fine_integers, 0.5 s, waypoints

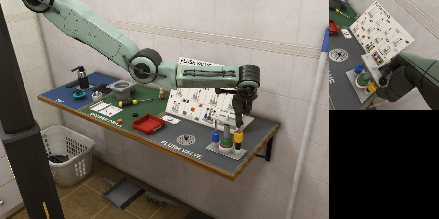R 616 -372 173, 0 1 -100, 71 70 0, 20, tips 20 30 148, 20 85 151, 8 53 88, -13 49 78. Base. Camera -185 -1135 802, 46 75 -47, 84 -55 -6
61622,-37173,17266,-12054,-28931,-107,1993,1973,2963,14838,2044,8476,15064,844,5257,8812,-1330,4875,7814,0,0,0

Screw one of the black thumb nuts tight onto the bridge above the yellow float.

62306,-38878,17136,-12220,-28932,-7,1885,1897,3048,14841,1869,8201,14979,840,5252,8767,-1328,4874,7774,-3,0,-5
